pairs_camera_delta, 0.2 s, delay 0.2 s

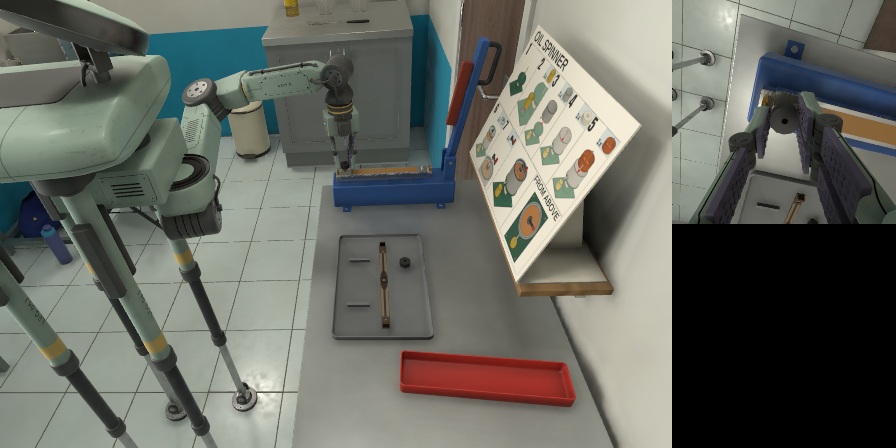R 23 -172 1232, 8 77 63, 97 -20 12, 23. Base. Camera 778, -8 -77 -63

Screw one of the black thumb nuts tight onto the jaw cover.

position x=+1 y=+7 z=+5 grip=-5 | base forward=+0 left=+0 turn_left=+0.0
